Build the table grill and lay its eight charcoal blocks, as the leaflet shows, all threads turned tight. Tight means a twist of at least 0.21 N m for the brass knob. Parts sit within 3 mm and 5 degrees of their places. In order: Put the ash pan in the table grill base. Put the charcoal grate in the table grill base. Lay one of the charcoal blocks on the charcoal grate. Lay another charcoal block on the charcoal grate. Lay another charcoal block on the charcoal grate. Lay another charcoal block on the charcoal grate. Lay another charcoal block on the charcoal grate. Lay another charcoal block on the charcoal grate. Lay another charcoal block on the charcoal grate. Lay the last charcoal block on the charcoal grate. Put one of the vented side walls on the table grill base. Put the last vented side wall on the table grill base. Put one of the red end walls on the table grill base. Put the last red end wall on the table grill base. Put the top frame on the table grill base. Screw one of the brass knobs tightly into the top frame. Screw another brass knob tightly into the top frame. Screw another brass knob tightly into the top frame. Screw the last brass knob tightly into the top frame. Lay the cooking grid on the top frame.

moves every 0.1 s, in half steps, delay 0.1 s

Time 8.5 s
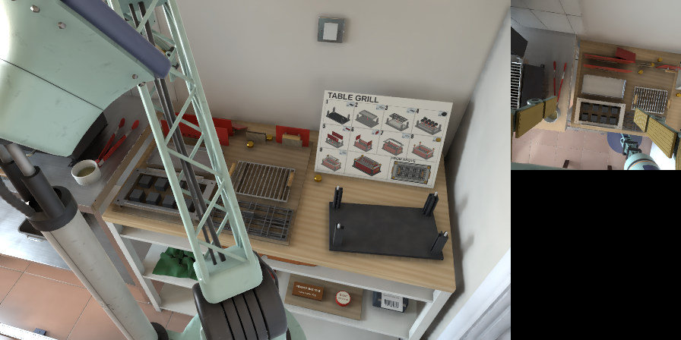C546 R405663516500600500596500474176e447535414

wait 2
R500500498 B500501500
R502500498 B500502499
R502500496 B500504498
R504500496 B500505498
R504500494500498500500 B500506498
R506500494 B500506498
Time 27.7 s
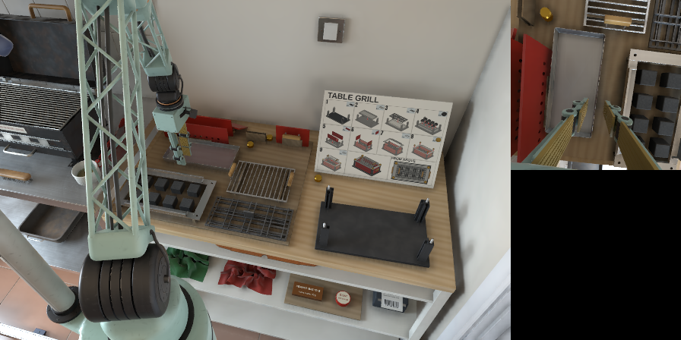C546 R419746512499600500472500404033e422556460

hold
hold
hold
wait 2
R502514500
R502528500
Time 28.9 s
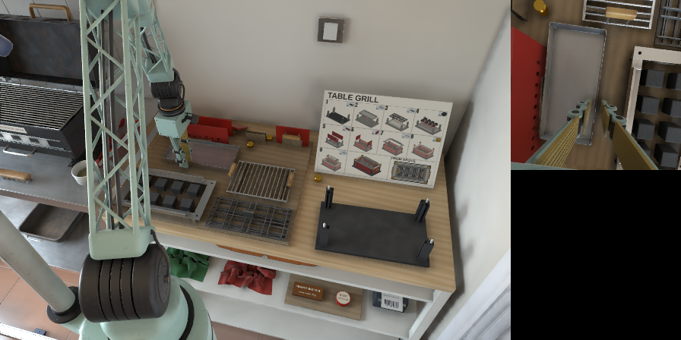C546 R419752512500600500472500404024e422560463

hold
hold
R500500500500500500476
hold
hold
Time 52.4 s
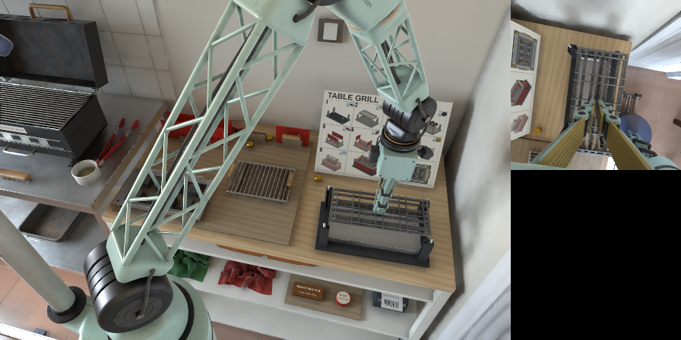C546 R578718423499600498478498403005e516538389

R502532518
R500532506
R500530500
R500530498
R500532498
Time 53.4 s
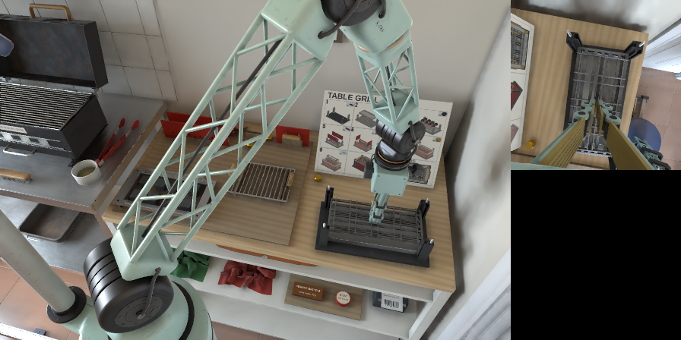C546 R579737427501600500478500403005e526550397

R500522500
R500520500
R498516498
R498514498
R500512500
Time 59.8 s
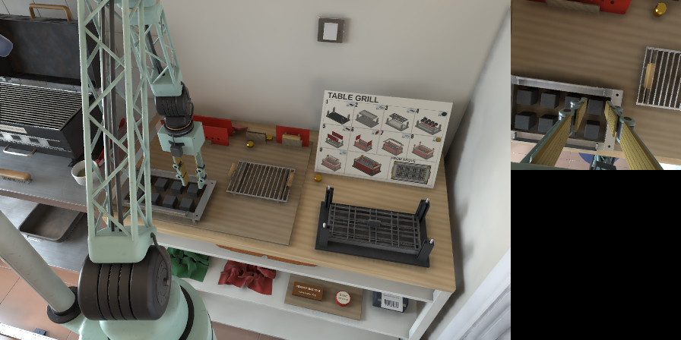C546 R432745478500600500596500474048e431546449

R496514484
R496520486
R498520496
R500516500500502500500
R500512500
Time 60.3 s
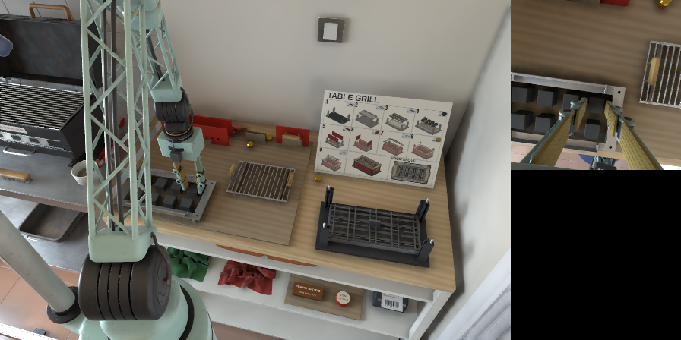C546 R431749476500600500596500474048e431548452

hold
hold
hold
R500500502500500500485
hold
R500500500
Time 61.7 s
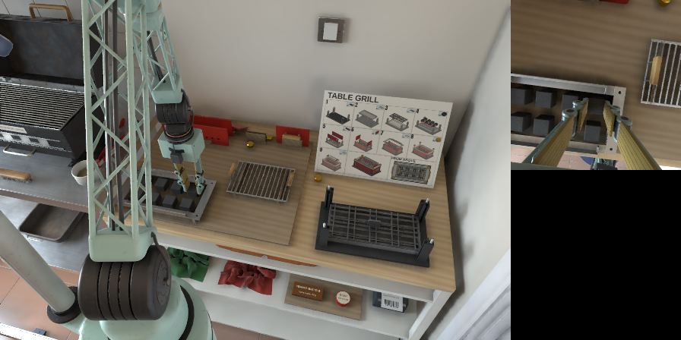C546 R431750476500600500596500473039e431549453

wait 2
R500474500
R504448498
R522432490
R544436485
R576442471498498500500
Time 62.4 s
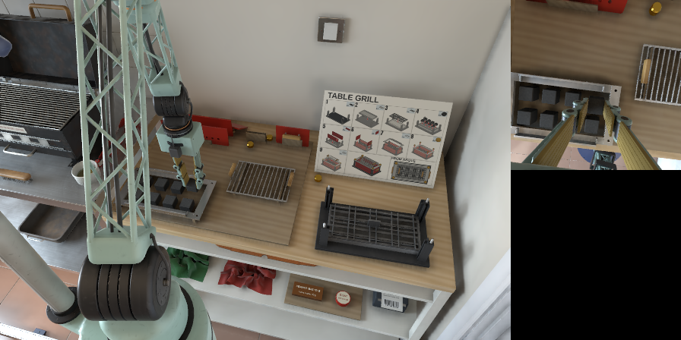C546 R433741475500600501596500473039e432542445

R601450463
R615462460
R619470458
R621476456
R621480454
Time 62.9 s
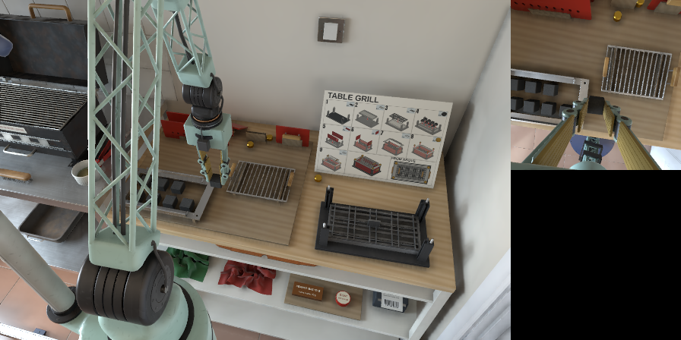C546 R458728466498600501597502474039e451532429

R621484454
R621486454496498494500
R621488456
R623490456
R623492454
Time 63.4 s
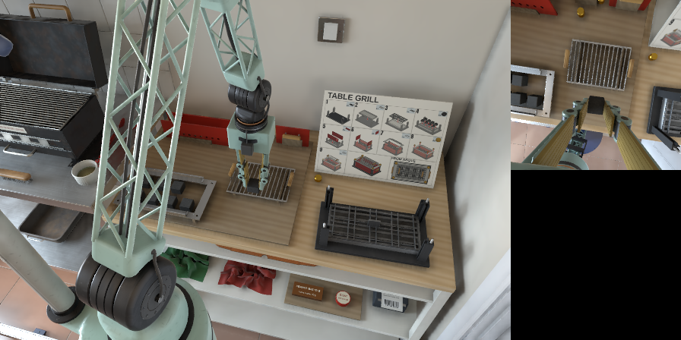C546 R490723455498600501597502475039e471529416

R623494454
R623496454498498494500
R623498456
R623498454
R623500454
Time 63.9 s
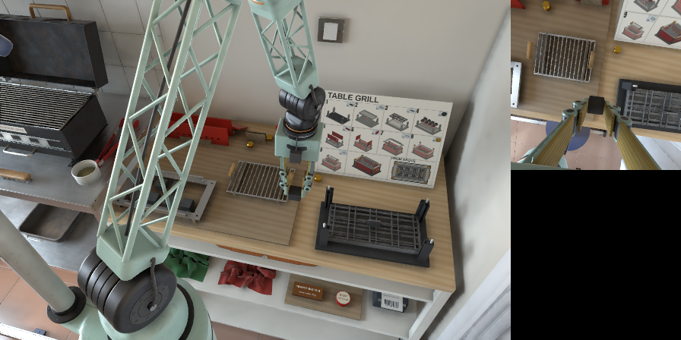C546 R522722443498600501597503476039e489530405

R623502454
R625502456
R623504456496498496500
R623506454
R623510454
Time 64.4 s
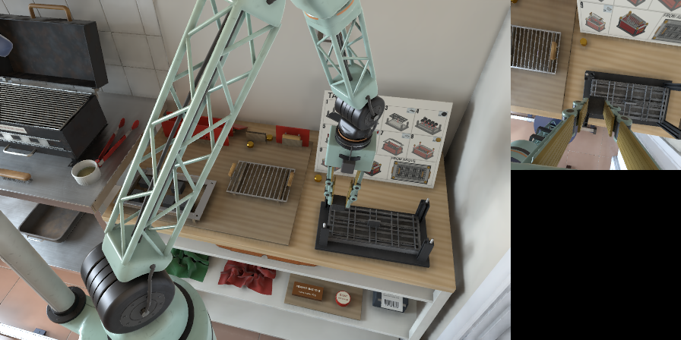C546 R554721432497600501597503476039e507536396

R623508454
R623512456
R619516458498500494500
R607520461
R588522467
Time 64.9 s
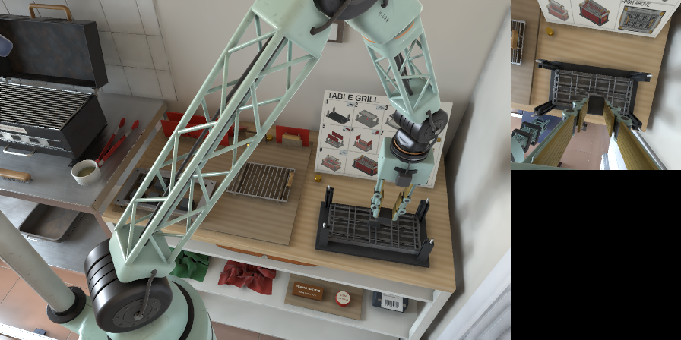C546 R586724420497600500597503477039e525545389

R566524475
R544526483498498494500
R522524492
R510518498
R502510500
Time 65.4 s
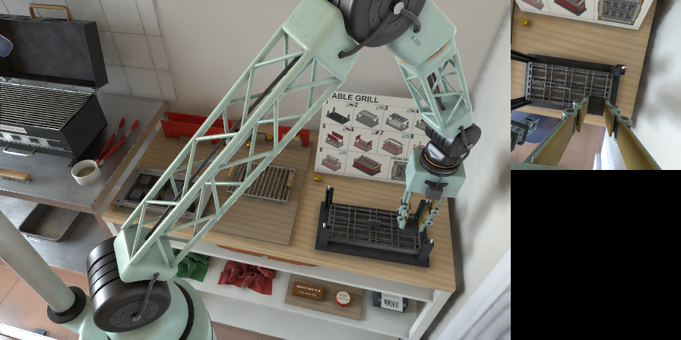C546 R602729415499600500597501478039e535552386

hold
hold
R500520498
R500538498500502500500
R500544498
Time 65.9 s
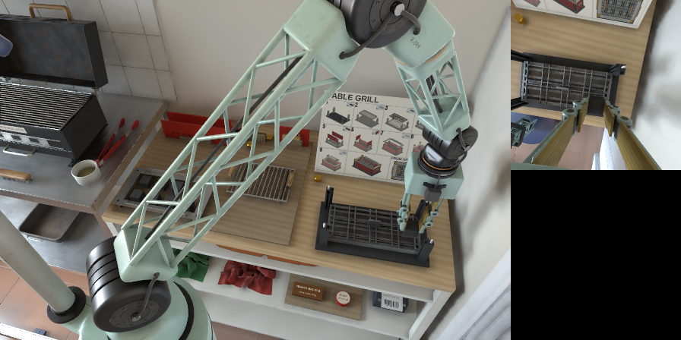C546 R602732415500600499597500478039e536554387

R500534498
R500524500
R500518500
hold
R500502500
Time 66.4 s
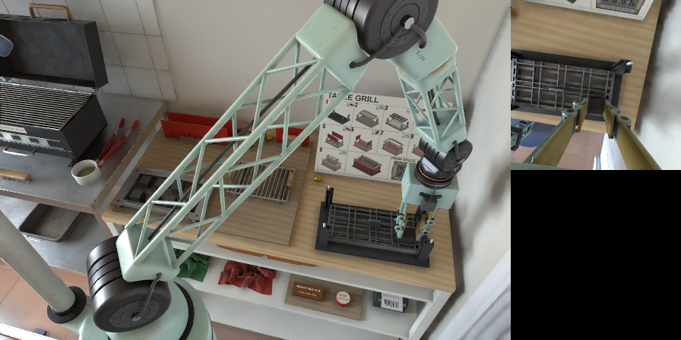C546 R602741414500600499597500477039e540559389

hold
hold
R500500500500500500510
hold
hold
hold
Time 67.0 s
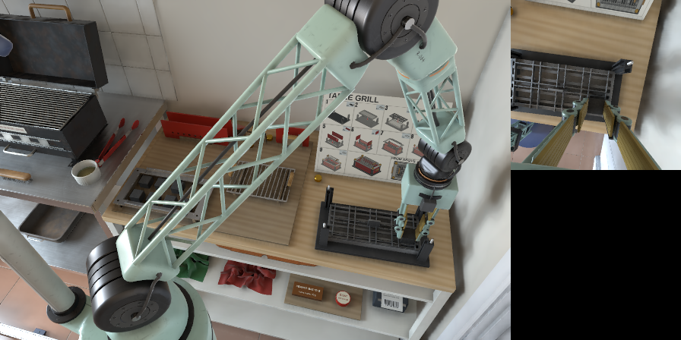C546 R602741414500600500597500477043e540559389

hold
hold
R500482500
R498466500
R484462504
R468474510
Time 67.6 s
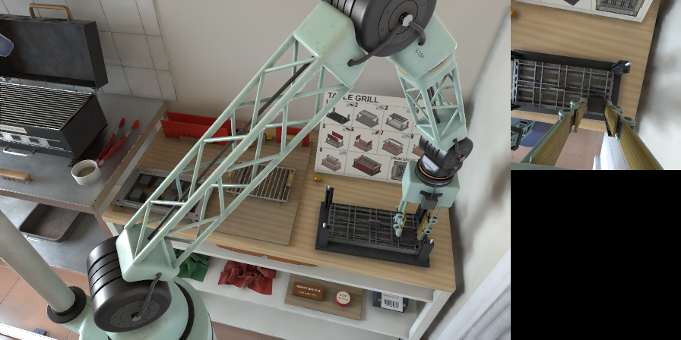C546 R602737414500600500597500477049e538556388

R440480517
R414484525
R394486531
R384490532
R380492532
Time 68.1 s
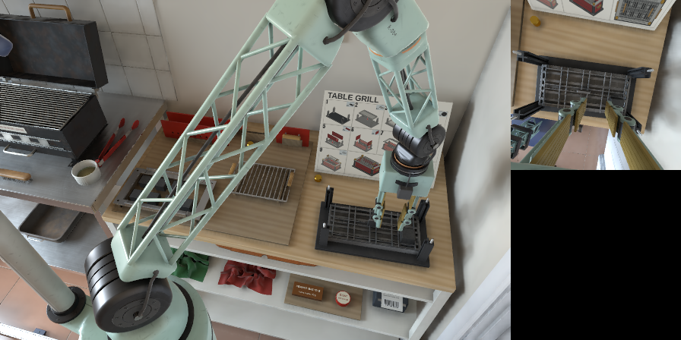C546 R584732419501600500597499477049e527547391

R380492534
R380494532500502506500
R378496534
R380498534
R380498534
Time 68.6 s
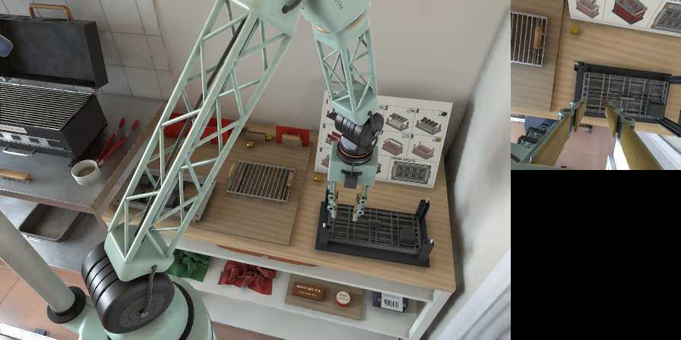C546 R552730428502600499597498476049e510539399

R380498532
R380500532
R378500532
R378502532
R380504534502502504500
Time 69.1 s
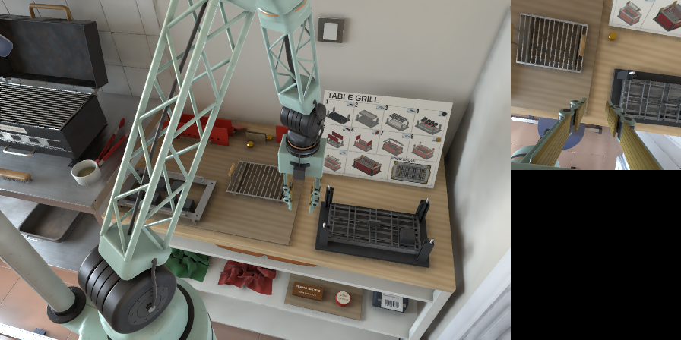C546 R520730437502600499597498476049e492533409

R380504534
R378504534
R380504532
R382506530500504506500
R386506530
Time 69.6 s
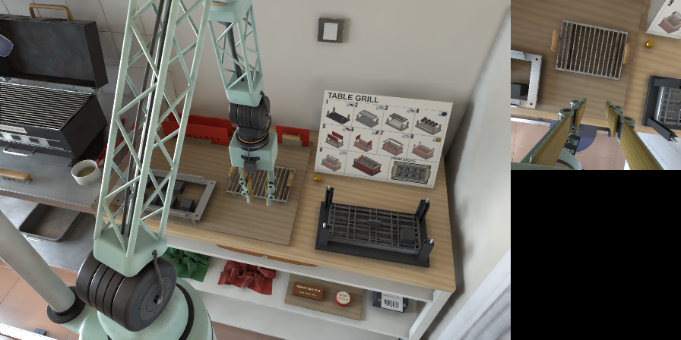C546 R487730446503600500597497477049e471531420

R388508532
R386508530
R386512530
R388514530
R392516533502506504500
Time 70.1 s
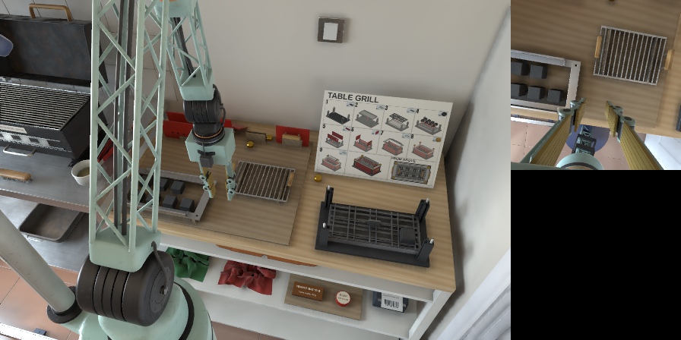C546 R456732454502600499597498476049e449532430

R394518531
R406520527
R424524521
R454528513
R476532508
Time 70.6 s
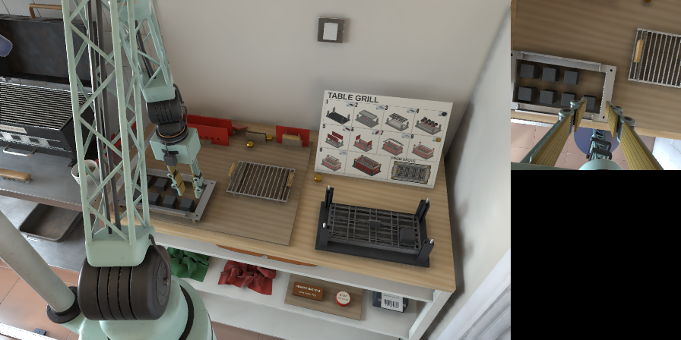C546 R431737461502600499597498475049e429537438

R492530504
R496522502
R498512500
R498506500
hold
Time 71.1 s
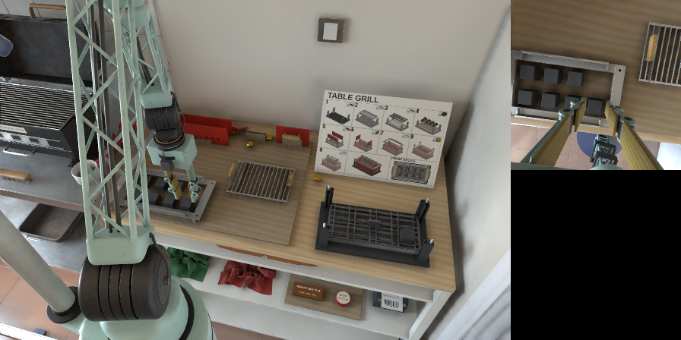C546 R428743462500600500596500473049e427542445

hold
R496510490
R494520482
R494524486
R498522492
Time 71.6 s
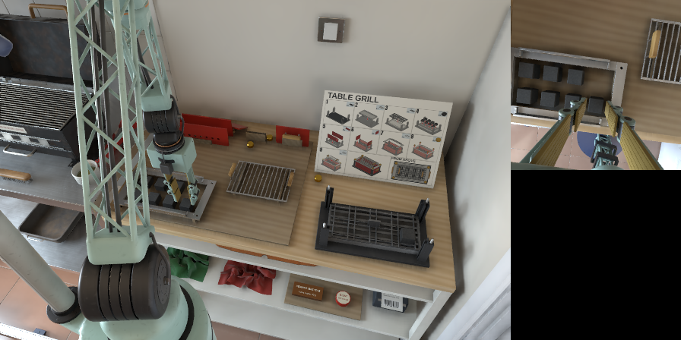C546 R427746460500600500596500474049e427544447

R500518496
R500514500
hold
hold
R500500500
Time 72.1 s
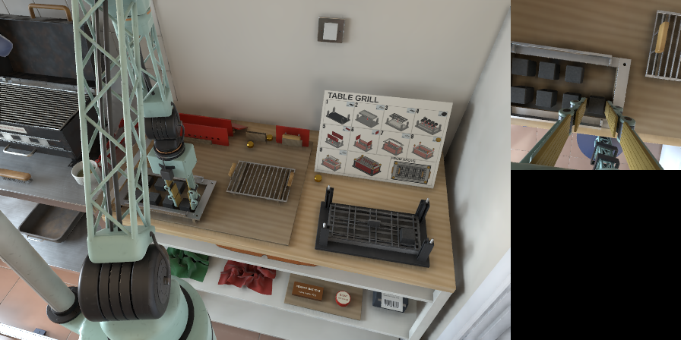C546 R426750459500600500596500474049e427547451

R500500500500500500484
hold
hold
hold
hold
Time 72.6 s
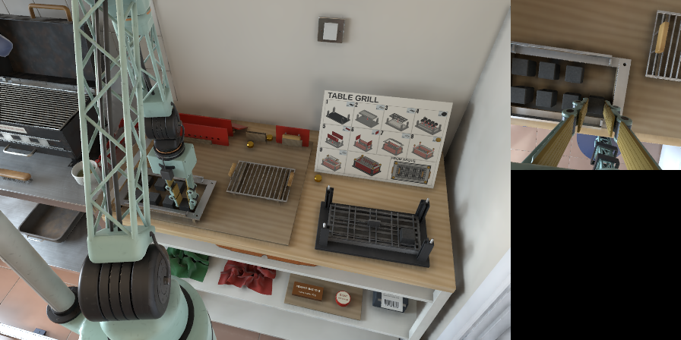C546 R426750459500600500596500474039e426547451

hold
hold
R500500500500500500490
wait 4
R500476500
R504450500
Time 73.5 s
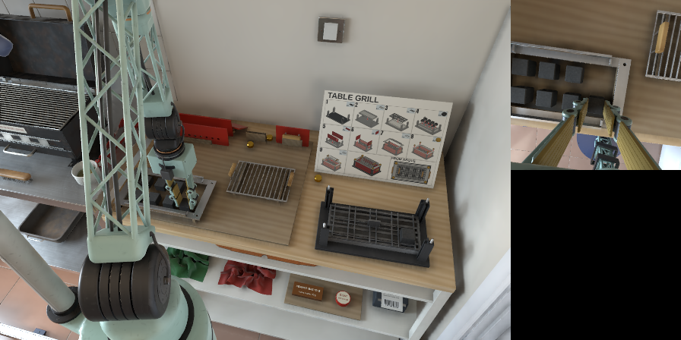C546 R426750459500600500596500474039e426547451

R522432494
R548434493
R580442487
R606450481498500500500
R618462480
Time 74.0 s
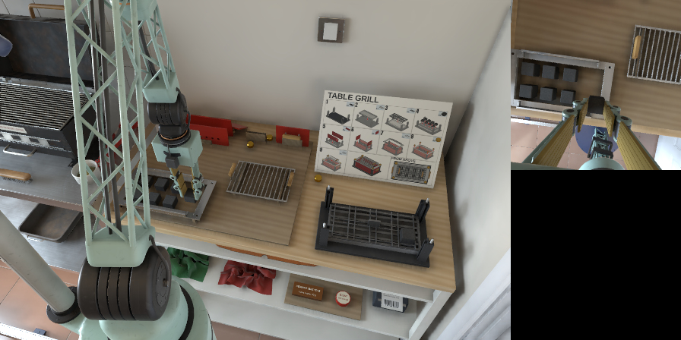C546 R436734457500600501597501474039e435534434

R618470480
R618476480498496496500
R618480478
R624484476498494494500
R626488476
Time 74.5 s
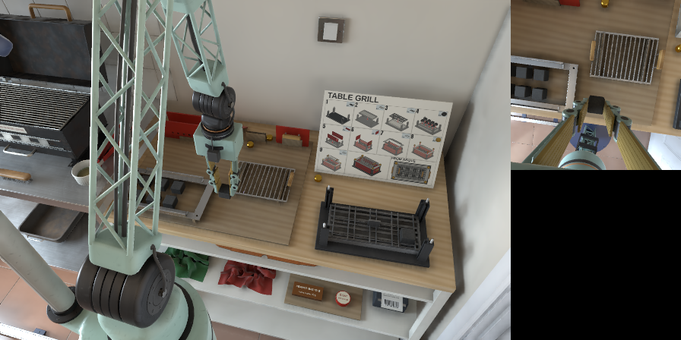C546 R467726452497600501596503474039e458528421

R628488476
R628490476
R628492476
R628494476
R628494476
